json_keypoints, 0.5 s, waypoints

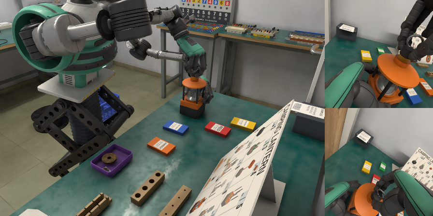R 442 84 182, 0 1 -100, 91 -41 0, 19, tips 15 30 124, 24 63 125, 6 64 125, -10 41 57, -21 41 52. L 444 98 59, -17 -82 -55, -98 20 0, 70, tips 15 -5 125, 24 -90 126, 7 -91 125, -10 -43 56, -22 -42 51. Base. Camera 616 -802 561, -28 81 -52, 95 32 -1
{"right": {"points": [441.7, 82.4, 301.9, 424.2, 91.6, 182.0, 459.4, 75.7, 181.8], "thumb": [15.3, 29.8, 123.9], "index": [23.6, 62.8, 125.0], "middle": [6.2, 63.9, 125.1], "ring": [-10.2, 40.8, 57.4], "little": [-21.5, 40.8, 51.9]}, "left": {"points": [464.7, 196.0, 125.3, 400.1, 107.1, 59.3, 488.7, 88.6, 59.5], "thumb": [15.2, -5.1, 124.8], "index": [24.0, -90.4, 126.3], "middle": [6.5, -90.6, 124.6], "ring": [-9.9, -43.2, 55.7], "little": [-21.9, -42.1, 50.9]}, "base": [0.0, 0.0, 0.000]}

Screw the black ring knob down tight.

{"right": {"points": [442.5, 83.4, 302.8, 430.4, 100.6, 183.0, 453.2, 67.4, 182.7], "thumb": [15.2, 28.7, 123.9], "index": [24.1, 64.0, 125.1], "middle": [6.6, 65.3, 125.4], "ring": [-10.4, 41.0, 57.2], "little": [-21.1, 40.9, 51.8]}, "left": {"points": [464.6, 195.9, 125.2, 407.3, 105.5, 59.1, 481.5, 90.0, 59.5], "thumb": [14.5, -29.9, 122.8], "index": [22.9, -78.3, 127.4], "middle": [6.1, -78.5, 123.3], "ring": [-10.1, -42.6, 56.0], "little": [-21.3, -41.3, 51.6]}, "base": [0.1, 0.1, 0.000]}
